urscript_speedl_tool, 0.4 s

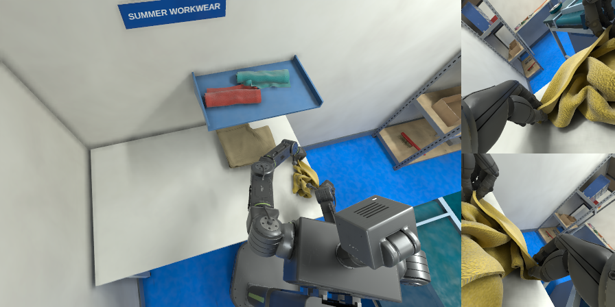R 547 1187 428, 4 100 9, 71 -9 70, 1, tips 13 30 105, 20 43 106, 3 45 106, -11 38 102, -24 40 92. L 447 1197 598, 2 100 -5, -95 0 -32, 0, tips 14 -33 106, 18 -44 106, 3 -44 105, -11 -38 102, -23 -40 92. Base. Camera 1214, 5 88 47, 100 -6 0

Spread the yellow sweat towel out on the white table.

speedl(in_tool([0.004, -0.005, -0.021, -0.02, 0.00, -0.02]), a=5) # right
rq_move(253) # right
set_thumb([0.000, 0.000, 0.000]) # right
set_index([0.000, 0.000, 0.000]) # right
set_middle([0.000, 0.000, 0.000]) # right
set_ring([0.000, 0.000, 0.000]) # right
set_little([0.000, 0.000, 0.000]) # right
speedl(in_tool([0.003, 0.010, -0.055, 0.24, -0.01, 0.01]), a=5) # left
rq_move(255) # left
set_thumb([-0.001, 0.001, -0.003]) # left
set_index([0.000, 0.000, 0.000]) # left
set_middle([0.000, 0.000, 0.000]) # left
set_ring([0.000, 0.000, 0.000]) # left
set_little([0.000, 0.000, 0.000]) # left
set_base([0.000, 0.000, 0.000])
